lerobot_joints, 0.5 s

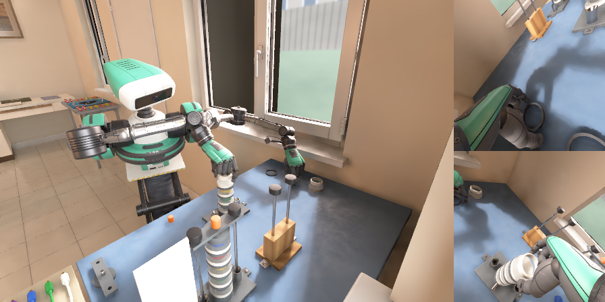R joints 121 1 -87 88 74 -72 57, 489 204 174, 1 0 -100, 81 59 0, 35, tips 16 13 124, 15 81 125, 6 45 63, -10 43 55, -22 42 51. L joints 121 118 -107 102 101 -55 -33, 392 569 15, -1 0 -100, -98 20 1, 49, tips 15 -3 124, 15 -90 125, 7 -44 74, -10 -41 66, -22 -39 60. Torso joints 126. Base. Camera 1146 -37 583, -85 33 -41, 38 92 -5
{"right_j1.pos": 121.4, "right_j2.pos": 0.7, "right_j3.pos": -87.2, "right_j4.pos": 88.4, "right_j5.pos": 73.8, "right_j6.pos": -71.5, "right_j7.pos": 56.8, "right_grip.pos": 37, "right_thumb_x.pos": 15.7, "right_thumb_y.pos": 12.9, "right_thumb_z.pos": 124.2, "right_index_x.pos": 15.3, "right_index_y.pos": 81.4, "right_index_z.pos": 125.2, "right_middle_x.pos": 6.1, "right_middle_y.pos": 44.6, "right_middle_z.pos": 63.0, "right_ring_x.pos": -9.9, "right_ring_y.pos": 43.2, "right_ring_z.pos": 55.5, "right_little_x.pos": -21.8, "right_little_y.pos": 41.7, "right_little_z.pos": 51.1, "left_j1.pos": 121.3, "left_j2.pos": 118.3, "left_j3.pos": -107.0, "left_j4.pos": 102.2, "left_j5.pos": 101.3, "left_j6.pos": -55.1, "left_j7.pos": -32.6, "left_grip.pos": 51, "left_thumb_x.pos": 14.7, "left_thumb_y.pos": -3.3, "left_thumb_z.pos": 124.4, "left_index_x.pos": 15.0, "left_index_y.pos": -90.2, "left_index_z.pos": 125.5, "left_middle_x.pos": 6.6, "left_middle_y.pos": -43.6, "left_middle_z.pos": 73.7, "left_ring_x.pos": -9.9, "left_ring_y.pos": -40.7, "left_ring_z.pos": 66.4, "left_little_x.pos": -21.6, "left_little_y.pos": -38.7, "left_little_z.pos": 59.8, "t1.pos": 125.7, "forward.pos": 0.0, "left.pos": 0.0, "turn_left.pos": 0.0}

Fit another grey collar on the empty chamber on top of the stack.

{"right_j1.pos": 121.2, "right_j2.pos": 0.5, "right_j3.pos": -87.4, "right_j4.pos": 88.3, "right_j5.pos": 73.5, "right_j6.pos": -71.3, "right_j7.pos": 56.9, "right_grip.pos": 21, "right_thumb_x.pos": 15.6, "right_thumb_y.pos": 22.4, "right_thumb_z.pos": 123.4, "right_index_x.pos": 16.1, "right_index_y.pos": 71.5, "right_index_z.pos": 124.4, "right_middle_x.pos": 6.1, "right_middle_y.pos": 44.2, "right_middle_z.pos": 63.1, "right_ring_x.pos": -10.2, "right_ring_y.pos": 42.6, "right_ring_z.pos": 55.6, "right_little_x.pos": -21.3, "right_little_y.pos": 41.3, "right_little_z.pos": 51.5, "left_j1.pos": 120.9, "left_j2.pos": 118.4, "left_j3.pos": -107.5, "left_j4.pos": 102.5, "left_j5.pos": 100.7, "left_j6.pos": -53.8, "left_j7.pos": -31.5, "left_grip.pos": 29, "left_thumb_x.pos": 15.5, "left_thumb_y.pos": -18.9, "left_thumb_z.pos": 123.9, "left_index_x.pos": 15.8, "left_index_y.pos": -75.0, "left_index_z.pos": 125.0, "left_middle_x.pos": 6.6, "left_middle_y.pos": -43.6, "left_middle_z.pos": 70.7, "left_ring_x.pos": -9.9, "left_ring_y.pos": -40.7, "left_ring_z.pos": 63.3, "left_little_x.pos": -20.6, "left_little_y.pos": -39.7, "left_little_z.pos": 57.3, "t1.pos": 125.6, "forward.pos": 0.0, "left.pos": 0.0, "turn_left.pos": 0.0}
